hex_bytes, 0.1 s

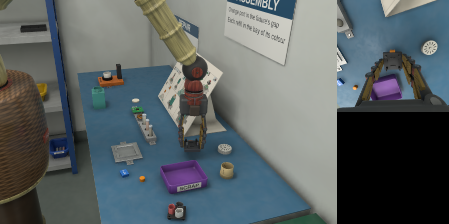R 91 608 974, 1 100 0, 100 -1 4, 57. Base. Camera 670, 0 45 89, 100 -1 0

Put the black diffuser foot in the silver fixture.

84D70E7CD7F97F36109A8800800800
